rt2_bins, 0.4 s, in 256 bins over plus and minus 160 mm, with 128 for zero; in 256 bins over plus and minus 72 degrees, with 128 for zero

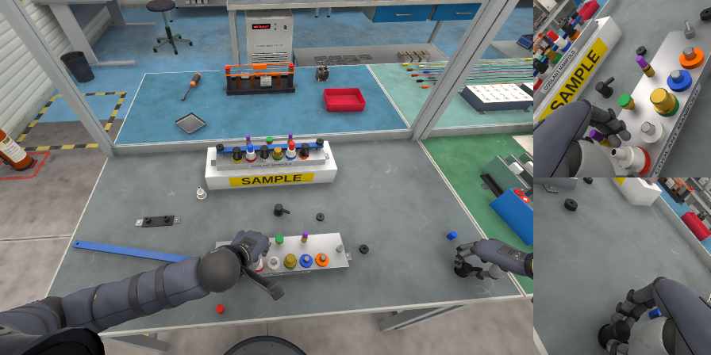R 417 -489 34, 0 1 -100, 78 63 0, 17, tips 15 32 124, 24 64 125, 5 63 125, -10 40 63, -21 40 56. L 353 66 62, 0 1 -100, -95 30 0, 36, tips 14 -21 124, 24 -72 125, 6 -72 125, -10 -41 62, -22 -39 58. Base. Camera 126 10 694, 62 9 -78, 14 -99 0

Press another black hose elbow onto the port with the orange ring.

0 125 159 143 127 128 118 251 128 128 129 128 127 127 128 128 128 128 128 126 128 128 127 136 137 165 128 128 129 160 129 127 128 128 128 128 128 128 128 128 128 130 128 128 129 128 128 128
